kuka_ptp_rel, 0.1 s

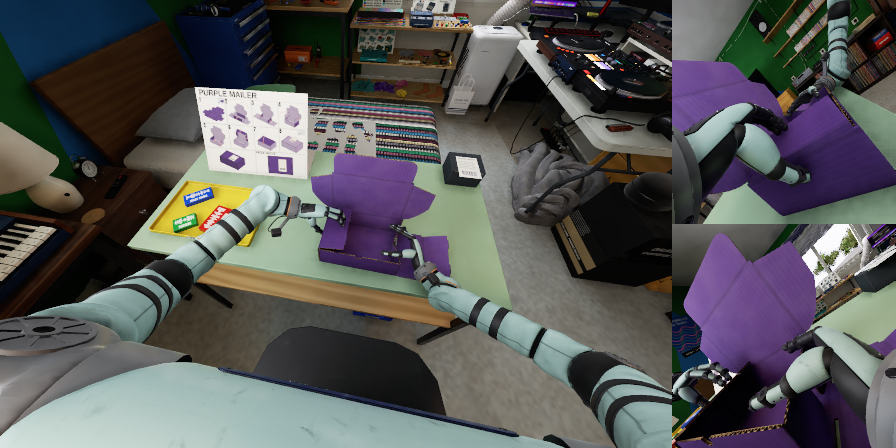R joints 25 39 -65 81 47 40 61, 452 -75 74, 20 98 -2, 97 -20 11, 79, tips 18 -6 105, 17 84 106, 7 88 105. L joints 29 32 -29 78 126 -68 -55, 464 98 82, 1 -53 -85, -21 83 -52, 62, tips 13 0 104, 17 -73 105, 3 -77 105. Torso joints 322. Base. Head 10 52. Camera 91 14 641, 57 11 -82, 17 -98 -1

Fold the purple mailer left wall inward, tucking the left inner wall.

R: GRIP(80.1)
L: PTP_REL {A1 -0.36, A2 0.05, A3 -0.28, A4 0.93, A5 -2.89, A6 0.96, A7 -1.71}
L: GRIP(49.4)
L: SET_index({index_x 0.0, index_y 3.0, index_z 0.0})
